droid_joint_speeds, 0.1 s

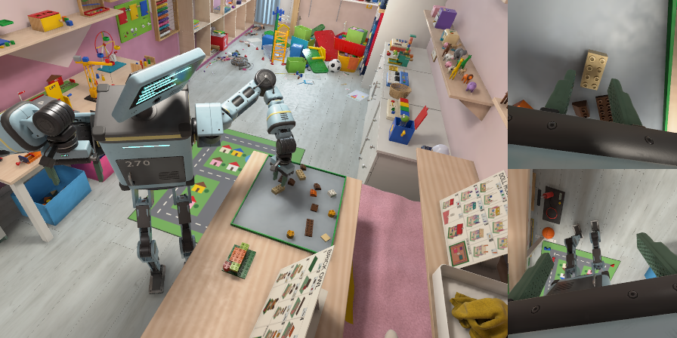R joints 141 35 -78 97 -59 114 -108, 399 -164 425, 0 0 -100, 0 -100 0, 110. L joints 73 135 -88 129 96 -55 -67, 120 568 83, -1 -1 -100, -86 -51 1, 44. Torso joints 459. Base. Camera 1150 167 1081, -73 19 -65, 19 98 8

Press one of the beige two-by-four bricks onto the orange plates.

[0.00, 0.00, 0.00, 0.01, 0.00, 0.00, 0.01, 0.00, 0.00, -0.03, -0.14, -0.06, -0.06, 0.11, -0.05, 0.60, 0.000, 0.000, 0.000, 0.00]
